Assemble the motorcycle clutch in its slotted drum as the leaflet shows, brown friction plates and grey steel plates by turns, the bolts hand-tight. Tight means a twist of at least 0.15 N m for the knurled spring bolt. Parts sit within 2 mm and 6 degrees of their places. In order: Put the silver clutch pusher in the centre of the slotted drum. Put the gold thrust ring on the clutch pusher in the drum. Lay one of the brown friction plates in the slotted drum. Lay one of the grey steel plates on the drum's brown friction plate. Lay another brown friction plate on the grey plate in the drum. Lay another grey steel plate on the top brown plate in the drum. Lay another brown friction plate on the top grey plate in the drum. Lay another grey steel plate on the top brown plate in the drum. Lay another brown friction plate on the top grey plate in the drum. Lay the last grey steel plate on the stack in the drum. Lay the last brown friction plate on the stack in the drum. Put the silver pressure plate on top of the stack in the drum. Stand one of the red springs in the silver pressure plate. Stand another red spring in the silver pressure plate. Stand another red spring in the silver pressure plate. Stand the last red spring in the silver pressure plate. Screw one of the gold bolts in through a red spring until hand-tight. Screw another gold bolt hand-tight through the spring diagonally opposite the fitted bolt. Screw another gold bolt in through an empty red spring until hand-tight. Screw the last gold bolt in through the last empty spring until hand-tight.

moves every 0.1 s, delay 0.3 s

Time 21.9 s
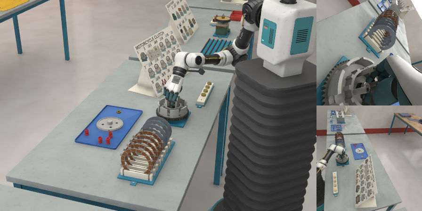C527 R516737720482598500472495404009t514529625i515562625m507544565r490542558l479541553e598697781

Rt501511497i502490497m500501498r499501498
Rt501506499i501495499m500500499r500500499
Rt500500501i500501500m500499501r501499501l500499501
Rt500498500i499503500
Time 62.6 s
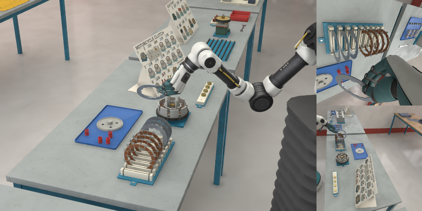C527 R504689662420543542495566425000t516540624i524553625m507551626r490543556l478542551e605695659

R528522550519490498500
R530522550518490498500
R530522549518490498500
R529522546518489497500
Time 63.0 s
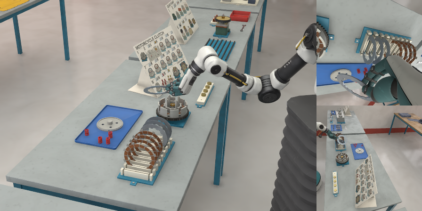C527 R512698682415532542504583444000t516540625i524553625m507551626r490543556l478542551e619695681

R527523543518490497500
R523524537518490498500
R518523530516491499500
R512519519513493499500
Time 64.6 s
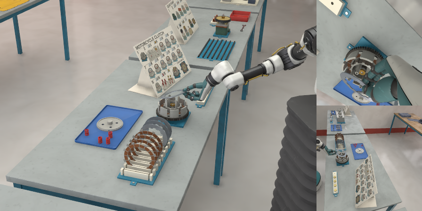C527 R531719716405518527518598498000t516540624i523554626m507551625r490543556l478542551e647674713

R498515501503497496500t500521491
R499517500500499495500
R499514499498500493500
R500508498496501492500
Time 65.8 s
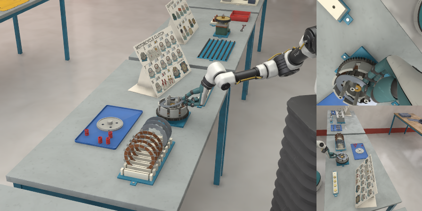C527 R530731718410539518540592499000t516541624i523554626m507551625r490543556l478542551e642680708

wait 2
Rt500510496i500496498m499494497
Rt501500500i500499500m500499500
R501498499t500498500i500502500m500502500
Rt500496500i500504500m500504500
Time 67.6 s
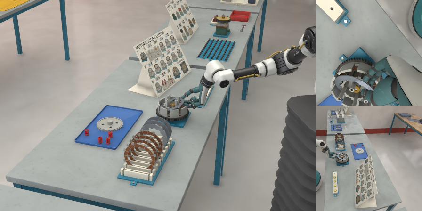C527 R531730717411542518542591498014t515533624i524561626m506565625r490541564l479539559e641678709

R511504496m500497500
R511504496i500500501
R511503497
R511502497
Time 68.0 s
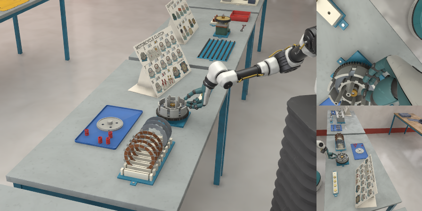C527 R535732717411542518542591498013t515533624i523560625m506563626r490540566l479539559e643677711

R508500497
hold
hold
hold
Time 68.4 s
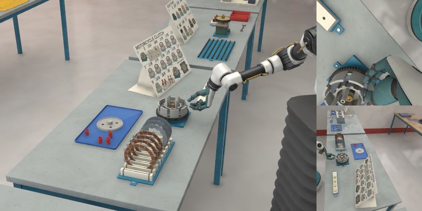C527 R539733716411542518542591498012t515533624i524560626m506561626r490540566l479539559e647674713

R500497494496504499500t500498500i500502500m500501500
R500495488490509498500
R499492473484514497500
R499489459480516497500
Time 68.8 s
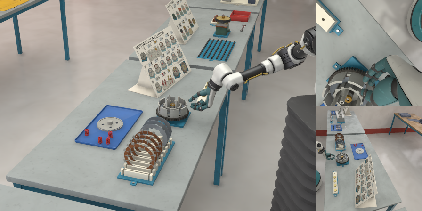C527 R539733716411542518542591498012t515533624i524560626m506561626r490540566l479539559e647673714

R499487444477517497500
R499486437476517497500
R496487433477516497500
R492487433479516497500
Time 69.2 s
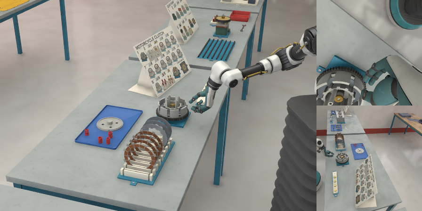C527 R540731705417550524542585470015t515531624i524562626m506562626r490540566l479539559e645674713

R485487434481516497500
R479487436482516496500
R474487437483516496500
R470488439484516496500
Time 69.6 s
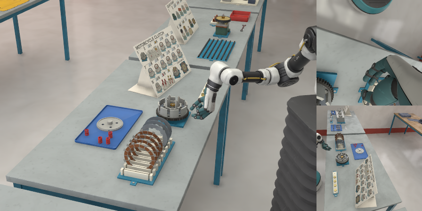C527 R538726679424561525535569437015t515531624i524562626m506562626r490540566l479539559e641688700

R467488441485515496500
R464488442486515495500
R462488444487515495500
R461488445487515495500
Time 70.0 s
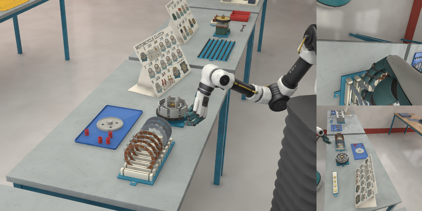C527 R528722655434570525522551417015t515531624i524562626m506562626r490540566l479539559e627702671

R460488446487515495500
R460489448487515495500
R459489448486516495500
R461490450485517495500
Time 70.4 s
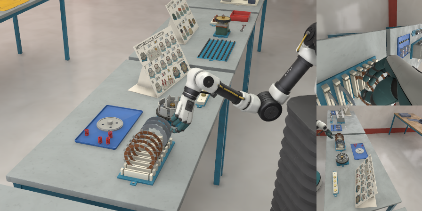C527 R513719633445580524507533406015t515531624i524562626m506562626r490540566l479539559e610700646

R465491456485517495500
R471494464485516496500
R480496477487514497500
R489499489490511498500
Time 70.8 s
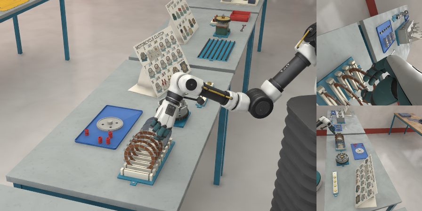C527 R498715612457588519488515402015t515531624i524562626m506562626r490540566l479539559e596689631

R496500497
R500500500498502501500
hold
hold
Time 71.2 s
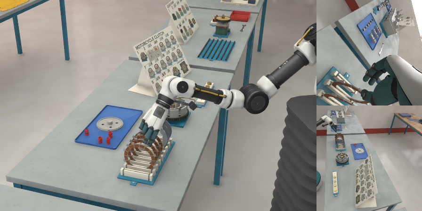C527 R491715604464593512471501404015t515531624i524562626m506562626r490540566l479539559e590682627

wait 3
R502498500
R503498500
hold
hold
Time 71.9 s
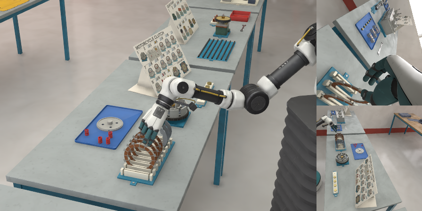C527 R491715604463592511471500404015t515531624i524562626m506562626r490540566l479539559e590682627

hold
R495508501
R490518503
R489522504
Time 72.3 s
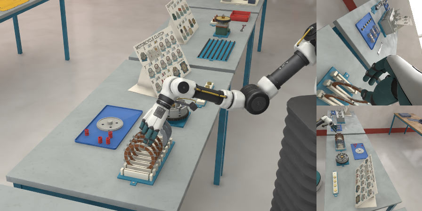C527 R491715604463592511471500404015t515531624i524562626m506562626r490540566l479539559e591682627

R492518503500500500500
R496510501
hold
hold
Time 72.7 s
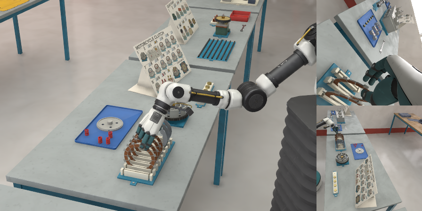C527 R487722605464592511471500404015t515531624i524562626m506562626r490540566l479539559e588680628

hold
hold
hold
hold
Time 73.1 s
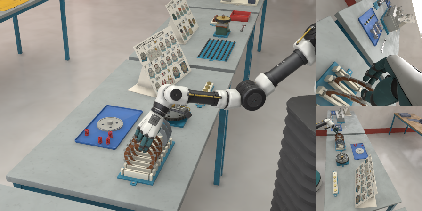C527 R486724606463592511471500404015t515531624i524562626m506562626r490540566l479539559e587679629

Rt500506500i500494500m500494500
hold
Ri500493500m500494500
Rt500505500i500493500m500494500
Rt500505500m500494500
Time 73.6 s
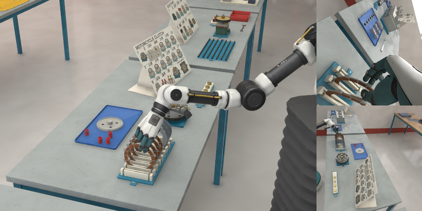C527 R486724606463592511471500404014t515532625i524561626m506561626r490540566l479539559e587679629

Rt500503500m500495499
Rt501507498i499495498m500497498
Rt501514495i498493497m500495496r500500497l500501498
Rt502519492i498491496m499493495l501500497
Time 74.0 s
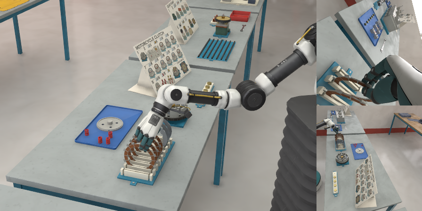C527 R486724606463592511471500404001t515538625i524554627m506554627r490540566l479539559e587679629

Rr500500497
Rt502518493i497489496m499491496r500500497l501501497
Rr500500497l501500497
hold
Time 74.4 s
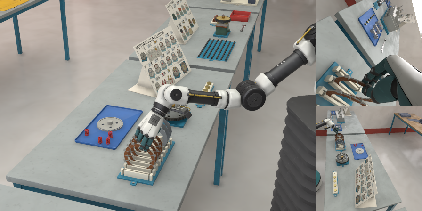C527 R486724606464592511471500404000t515539625i524553626m506553625r490541564l479539558e587679629

Rr500500497l500500498
R501496500
R501485500
R501471499r500501498l500501498
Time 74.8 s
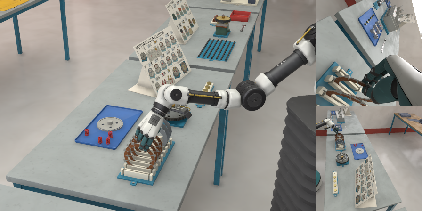C527 R486724606463592511471500404000t515539624i524552626m506552626r490540560l480539554e587679629

R501459499
R502453499
R502447501r499501499l500501499
R501443503500498500500
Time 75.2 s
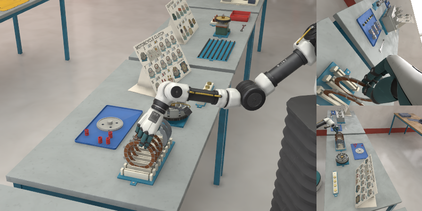C527 R486719606463592511471500404000t515539624i524552626m506552626r490541558l479540553e587679629

R501439507501496501500
R501442512502494502500r500502499l500501500
R502448519503491503500
R502458525504488504500
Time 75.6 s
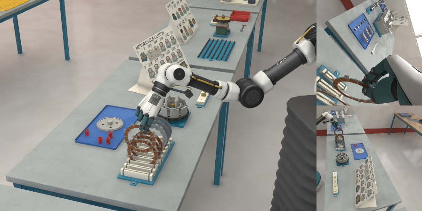C527 R486700606463592511472500404000t515539624i524552626m506552626r490542557l478541551e584675628

R501471532504485505500
R501485536505483506500
R503497539506482506500
R505505541507482507500
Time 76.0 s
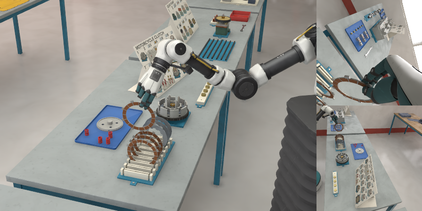C527 R486680613458590510483503402000t515539624i524552626m506552626r490543556l478542551e579668633

R508510543509483507500
R512513545511484506500
R517515546513486506500
R520516546515487506500
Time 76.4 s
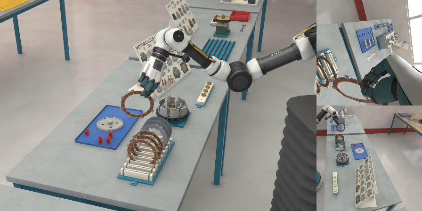C527 R486678629448586505506510401000t515539624i524552626m506552626r490543556l478542551e577667645

R523517547516489506500
R525517547517490506500
R528519547518491506500
R529519546518492507500
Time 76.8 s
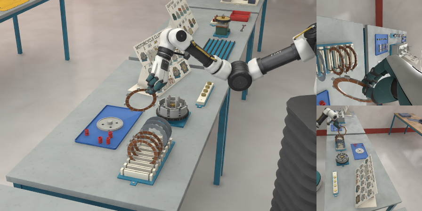C527 R491684647440579508524528407000t515539624i524552626m506552626r490543556l478542551e581672657

R529519546518493507500
R530519546518493506500
R531519544518494506500
R531520544519494506500
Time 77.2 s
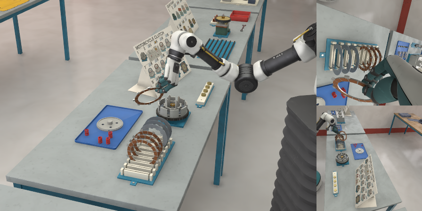C527 R501691666431571517532550420000t515539624i524552626m506552626r490543556l478542551e592681671

R530521543519494507500
R530520542518493506500
R529520540518493506500
R528521539518493506500
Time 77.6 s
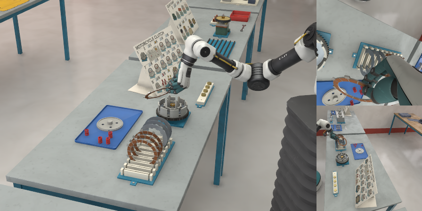C527 R512699685424558527532571438000t515539624i524552626m506552626r490543556l478542551e609685688

R525522536518492507500
R523521533518492506500
R519520527516491505500
R515518521514492505500
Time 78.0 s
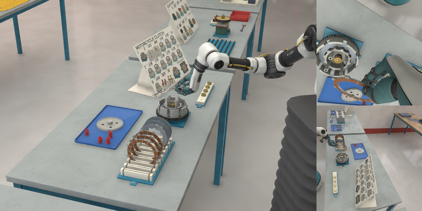C527 R523707702416544532530587460000t515539624i524552626m506552626r490543556l478542551e630679706

R509515513511493504500
R505510506509495502500
R502505501
hold
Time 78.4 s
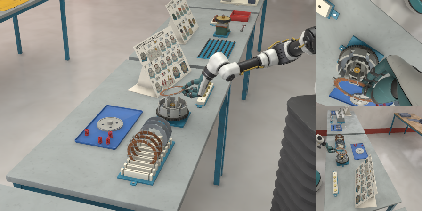C527 R530715714410530530526595484000t515539624i524552626m506552626r490543556l478542551e642668716

hold
hold
hold
hold
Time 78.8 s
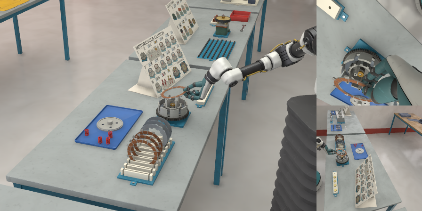C527 R531718715408526528525597492000t515539624i524552626m506552626r490543556l478542551e645671715

R499499498
hold
hold
R499498499500500501500
hold
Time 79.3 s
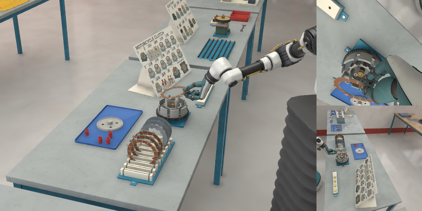C527 R531718715408526529525596492000t515539624i524552626m506552626r490543556l478542551e645671715

hold
R498510500498500499500
R496521501496500497500
R496525501496501496500
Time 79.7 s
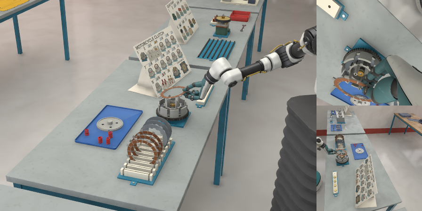C527 R531718715408526529524597492000t515539624i524552626m506552626r490543556l478542551e645671715

R497521500497500495500
R500514499498500493500
R502508498498500492500
R502504498499500491500
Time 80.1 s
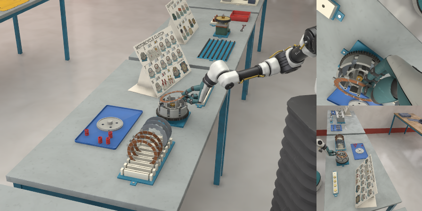C527 R530725716409530528527595488000t515539624i524552626m506552626r490543556l478542551e644678710

R502502498499499492500t503519493i497489496
R502501498499500495500
R502500499499500497500
R502500499
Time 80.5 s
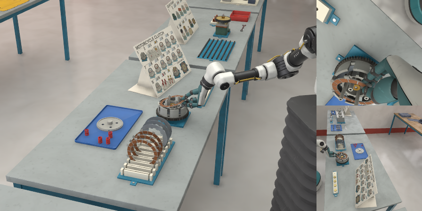C527 R530730716412539527537592486000t515539624i524552626m506552626r490543556l478542551e640682706

hold
hold
R522507491t502510497i499495498m500497498
R540513485t500501500i500499500m500501500
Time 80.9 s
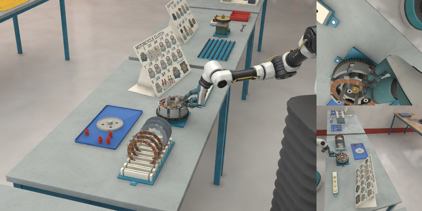C527 R530731716414544526541590485000t515538625i524551626m506552626r490543556l478542551e639682706

R538512486t500498500i500503500m500502500
R518502493t499490501i500510501m500510501r500499502l500499501
Rt500491500i500512500m500511500r500498503l500498503
Rr500498507l501498506
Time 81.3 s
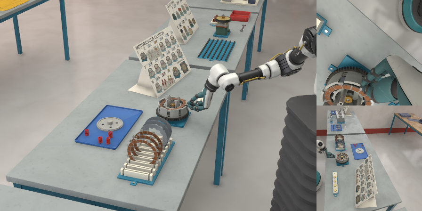C527 R539734713414544526542590485000t515540624i524551626m506551625r490543556l478542551e645679709

Rr500499504l501499503
Ri500501500
Rr500500502l500500502
R500499499l500500502
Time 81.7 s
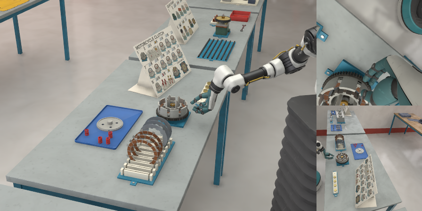C527 R542735712414544526542590485016t515531625i524562626m506562625r490541561l478540555e648677711

Rm501500500
Rt500501500r500500502l500500502
hold
hold
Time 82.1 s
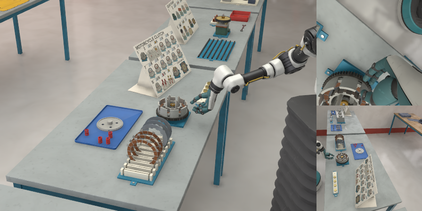C527 R541735712414544526542590485017t515531624i524562626m506563625r490541563l478540557e648677711

R499493497495504500500r500499501l501499501
R497487493490508500500
R492482483484513500500r500499501
R488481472479516500500
R482480459476517500500
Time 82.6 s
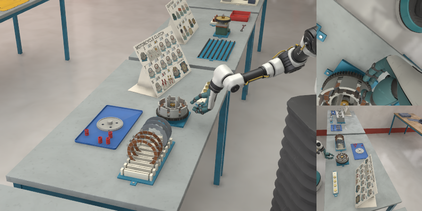C527 R541734711415545527541589480016t515532624i524562626m507563625r490541565l479539559e648677711

R478480450475518500500
R475482443475518499500
R473483440476518499500
R472485439476518500500
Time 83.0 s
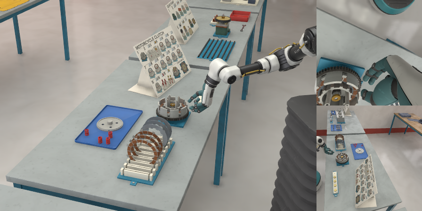C527 R536727700421553531533579448016t515532624i524562626m507563625r490540566l479539560e642675712

R471487439476519500500
R471490440477519500500
R470491441477519501500
R471493443477519501500
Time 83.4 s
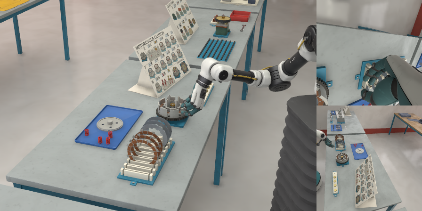C527 R526722677429564530517556419016t515532624i524562626m507563625r490540566l479539560e631691694

R473495448477519501500
R478497458478518501500
R483498470480517501500
R490499483484513501500
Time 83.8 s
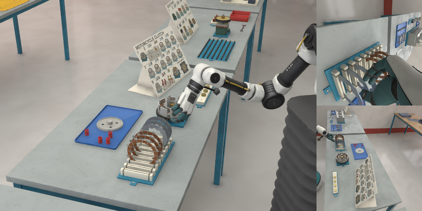C527 R515719654437573525494528404016t515532624i524562626m507563625r490540566l479539560e620700671

R495500492489509500500
R499500498494504500500
hold
R501499500500500501500
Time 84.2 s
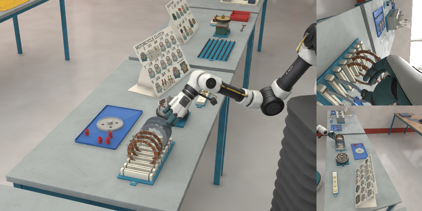C527 R509720643441579519473504404016t515532624i524562626m507563625r490540566l479539560e616701660

hold
hold
R494506502
R488514504
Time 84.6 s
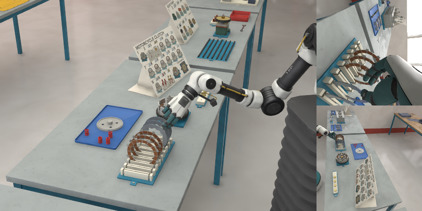C527 R508720643442579518471500404016t515532624i524562626m507563625r490540566l479539560e617701661

R485518505
R487515504
R493509501
hold
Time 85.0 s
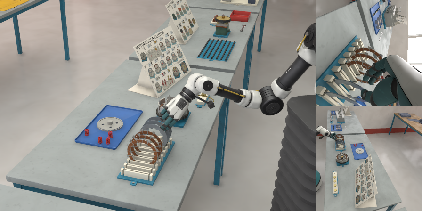C527 R505724644442579518471500404016t515532624i524562626m507563625r490540566l479539560e616701660

hold
hold
hold
hold
